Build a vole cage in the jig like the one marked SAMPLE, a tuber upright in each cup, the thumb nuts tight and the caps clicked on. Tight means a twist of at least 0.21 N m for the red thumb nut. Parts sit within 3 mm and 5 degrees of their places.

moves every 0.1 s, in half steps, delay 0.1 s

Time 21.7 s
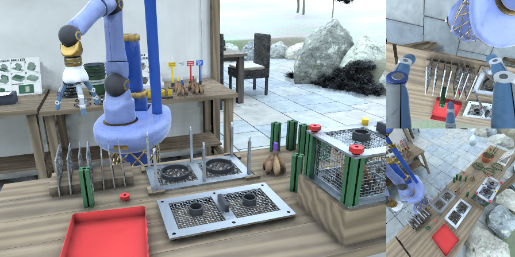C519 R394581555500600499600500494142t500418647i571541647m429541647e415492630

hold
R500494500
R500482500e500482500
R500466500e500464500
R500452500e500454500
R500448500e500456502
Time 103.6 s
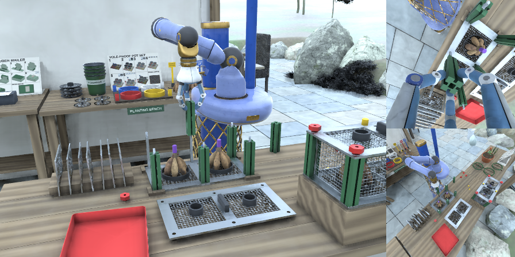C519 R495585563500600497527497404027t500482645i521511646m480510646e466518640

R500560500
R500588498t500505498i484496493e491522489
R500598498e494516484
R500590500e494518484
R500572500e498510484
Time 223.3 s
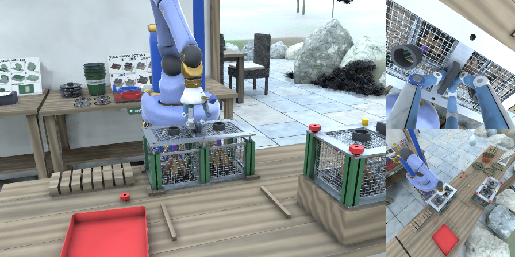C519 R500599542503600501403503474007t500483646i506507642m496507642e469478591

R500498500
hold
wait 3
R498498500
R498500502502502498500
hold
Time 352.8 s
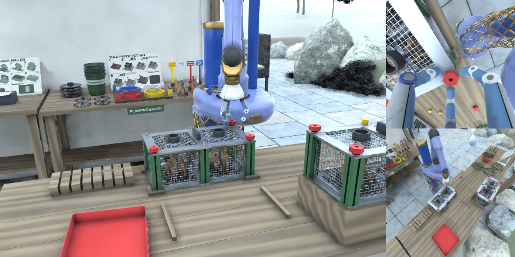C519 R536605574500600500565500576042t500471647i525515647m474515646e541475619

Rt500505500m504498500
Rt500500499i499499499m504498500
R500500500500500500500t500507497i490494495m508495496
Rt500514494i482489490m516490491
Rt500522489i473484482m525485483
R500498500500504500500t500527484i467481475m531482476
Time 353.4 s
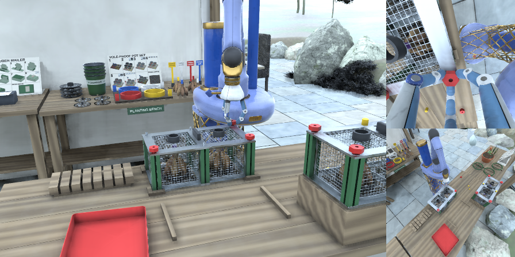C519 R536605574500600500552500586024t500481646i517510646m482510646e540475619

R500498500500518500500m531482477
R500498500500538500500t500526485
R500498500500572500500
R500498500500602502500i467481475m531481477
R500498500500616502500
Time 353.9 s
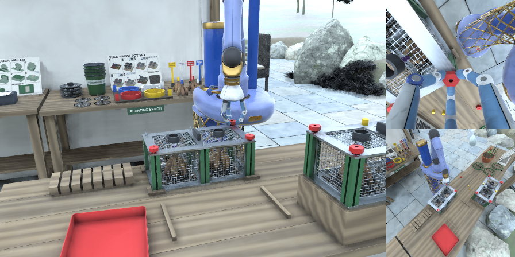C519 R536605574500600500580499559022t500482646i517510646m483511645e541475619

R500498500500618500500
R500498500498618500500e520498498
R500498500500618502500
R500498500500618502500
R500498498500620500500
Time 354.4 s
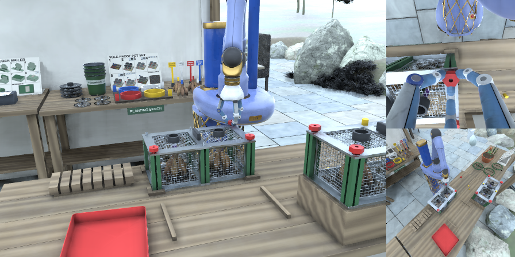C519 R536605574500600500591500458022t500481646i517510646m483510645e545475618

R500498498500620500500
R500498498500618502500
R500498500500618502500
R500498500500618500500
R500498498500620500500
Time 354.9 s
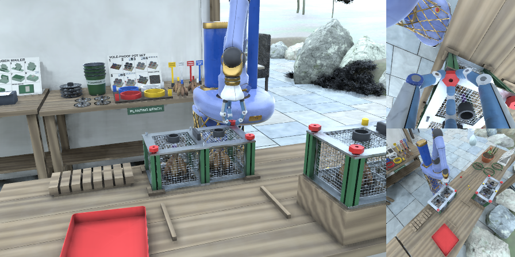C519 R536605574500600500506500400022t500481646i517509646m483510645e549475617

R500498498500620502500
R500498500500620502500
R498498500500620500500
R498498500500618500500
R500498500500618502500i467482476m530482478e532508497
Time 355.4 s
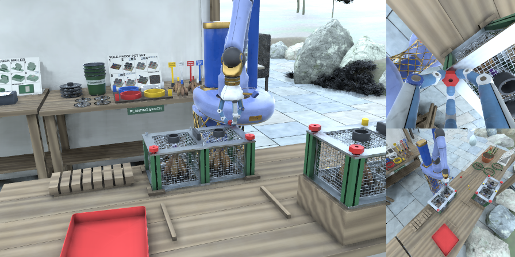C519 R536605574501600500414500448022t500481646i517509646m483510645e553476617

R500498500500618502500
R500498500500618500500
R498498500500618500500
R498498500500620500500
R500498500500620500500t500525485i467484476m528480478e549516491
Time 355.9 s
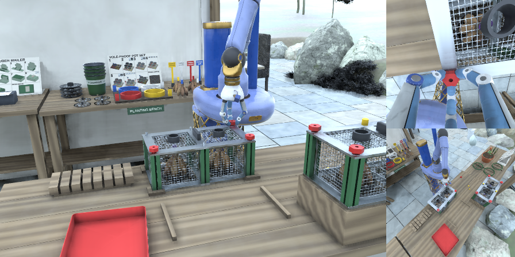C519 R536605574500600500414500551022t500481646i518508646m484511645e561477616

R500498500502614500500
R500498498502590500500i465487476m525478479
R498498498500558500500
R496498498500530500500t500525486i462490476m521475480
Ri461491476m520473480
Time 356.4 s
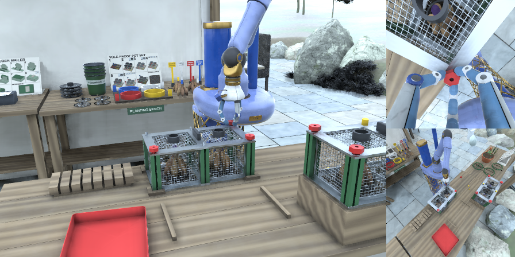C519 R536606574500600500474500596023t500481645i521505646m488514645e572481614

hold
R496498500t501525486i460492475m520472480
Rt501519490i468490482m519480485
Rt500507497i489497496m506493496
Rt500499500i501500500m500501500
Rt500499500i501501500m499501500
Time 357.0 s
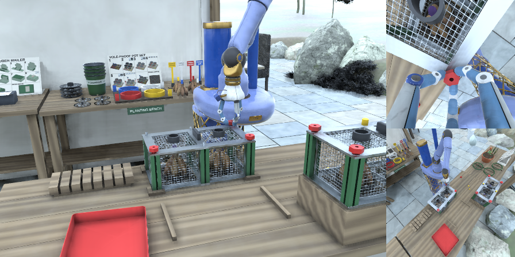C519 R536606574500600500475500597024t500481646i521505646m488514645e572481614

Rt500499500i501501500m498500500
Rt500499500i501501500m498500500
Rt500495500i504504500m495501500
Rt500490500i505507500m489502500
Rt500489500i504508500m489500501
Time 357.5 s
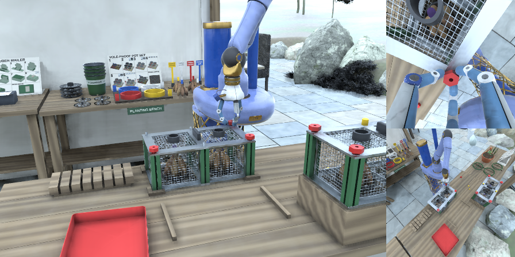C519 R536605574500600500476500597031t500477646i524507647m484516646e572481613

Rt500495500i502506500
hold
Rm499499500
hold
hold
R502476500500494500500t500497500i502502500m497501500
